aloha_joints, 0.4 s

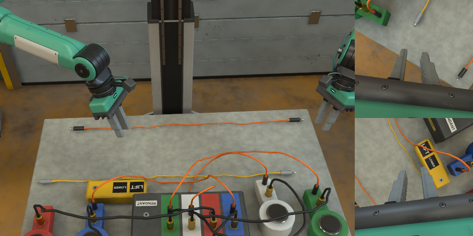R joints 56 47 -79 110 -121 63 -7, 553 -153 209, 24 28 -93, 93 -35 13, 24. L joints 47 73 -74 103 -101 48 -43, 526 406 174, 24 -27 -93, -93 -35 -14, 24. Torso joints 894. Base. Camera 1355 -41 1108, -68 3 -73, 5 100 0
[0.815, 1.269, -1.291, 1.799, -1.762, 0.838, -0.745, 0.21, 0.984, 0.820, -1.378, 1.921, -2.113, 1.105, -0.128, 0.21, 0.894, 0.000, 0.000, 0.000]

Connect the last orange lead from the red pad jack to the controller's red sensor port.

[0.836, 1.266, -1.394, 1.970, -2.088, 1.066, -0.525, 0.21, 0.983, 0.870, -1.488, 2.042, -2.197, 1.334, -0.120, 0.21, 0.896, 0.000, 0.000, 0.000]
